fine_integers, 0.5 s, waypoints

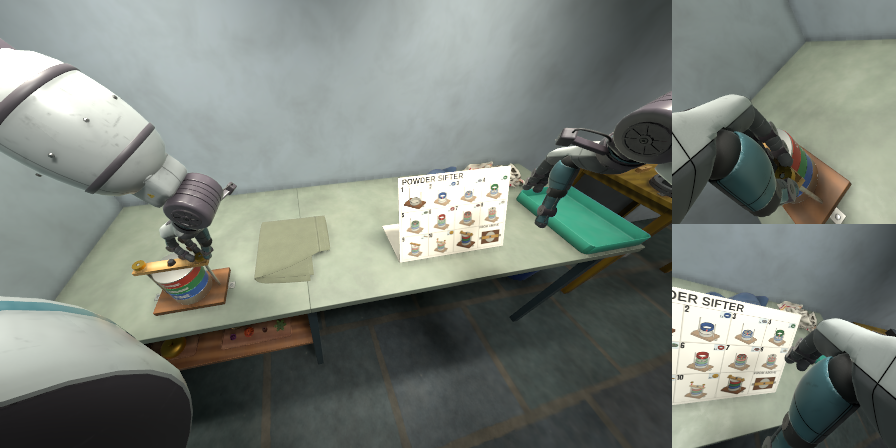R 751 -225 340, 0 0 -100, 100 0 0, 119, tips 21 -14 152, 30 130 154, 6 130 155. L 371 537 179, 0 0 -100, 19 -98 0, 16, tips 23 -40 153, 29 -77 154, 4 -77 154. Base. Head 25 45. Camera 177 34 671, 65 30 -70, 42 -91 0
75110,-22531,33951,22208,22218,-3,11900,2132,-1358,15191,2994,12959,15360,575,13027,15451,37063,53674,17877,-31278,-2940,-1,1637,2276,-4012,15264,2949,-7706,15396,414,-7671,15393,0,0,0,4290,7782

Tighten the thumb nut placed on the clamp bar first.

75097,-22527,33973,22208,22216,-1,11900,2124,-1353,15192,2996,12954,15362,572,13023,15453,36998,53855,17899,-31220,-4137,-34,1935,2270,-3839,15276,2909,-7912,15406,443,-7788,15399,7,3,0,4287,7782
